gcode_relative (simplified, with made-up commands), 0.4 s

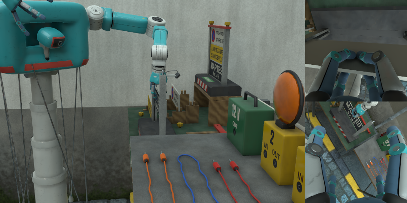R 340 -118 1296, 13 78 -61, 98 -19 -3, 126, tips 0 -73 123, 72 0 123, 0 72 123, -72 0 123. L 374 410 926, -16 9 -98, 97 20 -14, 7, tips 0 10 122, 10 0 122, 0 -10 122, -10 0 122. Base. Camera 1538 -579 1300, -75 61 -25, 64 77 0

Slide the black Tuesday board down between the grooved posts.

T2 G91 G1 X-1.2 Y-0.4 Z-61.1 A0.0 B0.0 C0.0 S0.0
